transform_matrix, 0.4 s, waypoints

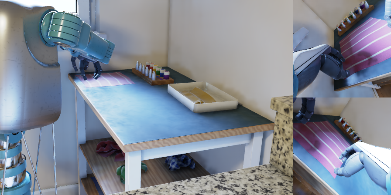R 563 23 46, 3 -2 -100, 82 -57 4, 34, tips 15 22 124, 21 71 125, 4 71 125. L 677 170 47, 3 -2 -100, -89 45 -4, 34, tips 15 -23 124, 21 -71 125, 4 -71 125. Base. Camera -847 -1025 508, 84 44 -31, 47 -88 2
right matrix: 0.570 0.821 0.028 0.563 0.822 -0.569 -0.024 0.023 -0.004 0.036 -0.999 0.046; gripper: 0.034; thumb: 0.015 0.022 0.124; index: 0.021 0.071 0.125; middle: 0.004 0.071 0.125
left matrix: -0.449 -0.893 0.034 0.677 -0.893 0.449 -0.020 0.170 0.002 -0.040 -0.999 0.047; gripper: 0.034; thumb: 0.015 -0.023 0.124; index: 0.021 -0.071 0.125; middle: 0.004 -0.071 0.125
base: 0.000 0.000 0.000

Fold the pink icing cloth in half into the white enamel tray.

right matrix: 0.573 0.819 0.019 0.558 0.819 -0.573 -0.013 0.027 0.001 0.023 -1.000 0.014; gripper: 0.033
left matrix: -0.460 -0.888 0.021 0.679 -0.888 0.460 -0.008 0.172 -0.002 -0.022 -1.000 0.014; thumb: 0.015 -0.022 0.124; index: 0.021 -0.072 0.125
